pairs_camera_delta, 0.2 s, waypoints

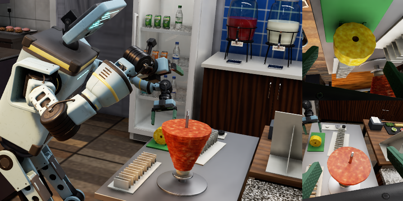R 54 -90 1467, 48 20 86, 88 -19 -44, 110. L 65 115 2152, -9 91 -41, 91 -10 -40, 110. Base. Camera 869, 5 -95 -30

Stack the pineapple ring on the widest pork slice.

R: position x=+0 y=+0 z=+0 | L: position x=+0 y=+17 z=-6 rotation rx=+0.1 ry=+0.0 rz=+0.0 | base forward=+0 left=+0 turn_left=+0.0
